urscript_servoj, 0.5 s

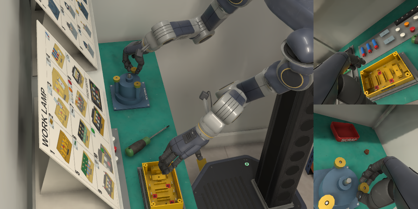R joints 52 33 -76 112 -4 -109 73, 449 -252 884, 0 0 -100, 64 -77 0, 17, tips 17 30 124, 24 61 125, 6 63 126, -10 42 58, -22 41 52. L joints -49 39 76 125 -18 -100 -44, 426 247 939, 0 0 -100, -100 0 0, 96, tips 15 12 123, 21 -106 124, 4 -106 125, -13 -107 122, -28 -104 102. Torso joints 581. Base. Camera 794 1168 2146, -21 -68 -70, -96 27 3
servoj([0.9109, 0.5713, -1.3205, 1.9487, -0.0710, -1.9047, 1.2730]) # right
rq_move(210) # right
set_thumb([0.017, 0.030, 0.124]) # right
set_index([0.024, 0.061, 0.125]) # right
set_middle([0.006, 0.063, 0.126]) # right
set_ring([-0.010, 0.042, 0.058]) # right
set_little([-0.022, 0.041, 0.052]) # right
servoj([-0.8592, 0.6844, 1.3345, 2.1804, -0.3083, -1.7432, -0.7629]) # left
rq_move(0) # left
set_thumb([0.015, 0.012, 0.123]) # left
set_index([0.021, -0.106, 0.124]) # left
set_middle([0.004, -0.106, 0.125]) # left
set_ring([-0.013, -0.107, 0.122]) # left
set_little([-0.028, -0.104, 0.102]) # left
set_torso([0.581])
set_base([0.000, 0.000, 0.0000])

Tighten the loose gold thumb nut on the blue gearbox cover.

servoj([0.8809, 0.5918, -1.2901, 1.9553, -0.0546, -1.9424, 1.2702]) # right
rq_move(197) # right
set_thumb([0.017, 0.027, 0.124]) # right
set_index([0.024, 0.064, 0.125]) # right
set_middle([0.006, 0.066, 0.126]) # right
set_ring([-0.011, 0.042, 0.058]) # right
set_little([-0.022, 0.041, 0.053]) # right
set_base([0.000, 0.000, 0.0002])
